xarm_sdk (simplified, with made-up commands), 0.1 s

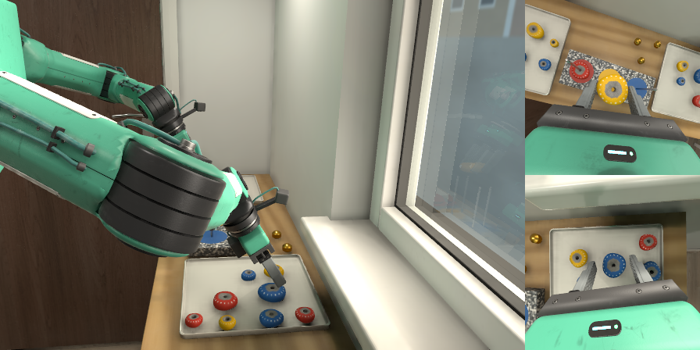R 601 -203 66, 49 -3 -87, -7 -100 -1, 63. L 530 169 177, 50 -6 -86, -11 -99 1, 57. Base. Camera 304 -922 516, 33 89 -30, 94 -34 2
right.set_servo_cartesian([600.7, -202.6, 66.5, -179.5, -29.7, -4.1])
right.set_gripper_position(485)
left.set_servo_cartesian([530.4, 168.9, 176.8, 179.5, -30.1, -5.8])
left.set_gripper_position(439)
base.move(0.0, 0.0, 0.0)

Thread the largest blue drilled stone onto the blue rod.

right.set_servo_cartesian([600.6, -201.4, 57.6, -179.5, -29.7, -4.1])
left.set_servo_cartesian([552.3, 167.0, 172.8, 179.5, -30.2, -5.8])
left.set_gripper_position(378)
base.move(0.0, 0.1, 0.0)
